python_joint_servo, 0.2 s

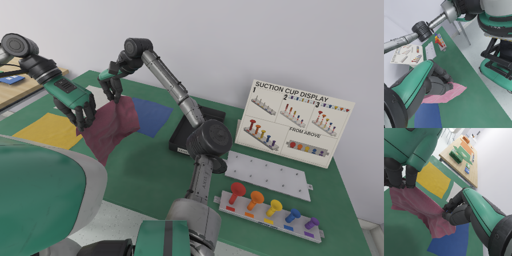R joints 110 22 -65 71 100 -82 -19, 585 5 228, -1 1 -100, 32 95 1, 0, tips 15 37 124, 23 49 125, 5 48 126, -13 47 122, -28 49 109. L joints 121 42 -79 97 134 -85 -46, 436 57 232, 0 0 -100, 32 95 0, 0, tips 14 -39 125, 22 -52 126, 4 -52 126, -13 -47 122, -28 -49 109. Torso joints 161. Base. Camera 23 -205 619, 74 -11 -67, -4 -99 11
right.servo_j([1.917, 0.378, -1.141, 1.234, 1.749, -1.438, -0.337])
right.gripper.move(0.000)
right.move_thumb(0.015, 0.037, 0.124)
right.move_index(0.023, 0.049, 0.125)
right.move_middle(0.005, 0.048, 0.126)
right.move_ring(-0.013, 0.047, 0.122)
right.move_little(-0.028, 0.049, 0.109)
left.servo_j([2.103, 0.739, -1.376, 1.686, 2.336, -1.489, -0.808])
left.gripper.move(0.000)
left.move_thumb(0.014, -0.039, 0.125)
left.move_index(0.022, -0.052, 0.126)
left.move_middle(0.004, -0.052, 0.126)
left.move_ring(-0.013, -0.047, 0.122)
left.move_little(-0.028, -0.049, 0.109)
torso.move(0.161)
base.move(0.000, 0.000, 0.000)

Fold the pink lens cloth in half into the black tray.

right.move_thumb(0.017, 0.054, 0.118)
right.move_index(0.020, 0.039, 0.122)
right.move_middle(0.004, 0.044, 0.123)
right.move_ring(-0.013, 0.046, 0.122)
right.move_little(-0.028, 0.050, 0.109)
left.move_thumb(0.017, -0.061, 0.117)
left.move_index(0.020, -0.040, 0.121)
left.move_middle(0.005, -0.047, 0.123)
